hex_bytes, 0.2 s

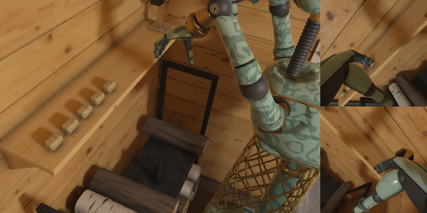R 245 441 957, 0 100 0, -91 0 41, 81, tips 13 -10 103, 18 89 104, 3 90 105. L 72 442 710, 0 100 0, 91 0 -41, 81, tips 13 10 103, 18 -89 104, 3 -89 105. Camera 1235, 4 66 75, 100 -7 0

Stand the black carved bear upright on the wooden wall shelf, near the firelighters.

7FF7F78D58008008000008008008008008008008008008007FE8098D8800800800000800800800800800800800800800
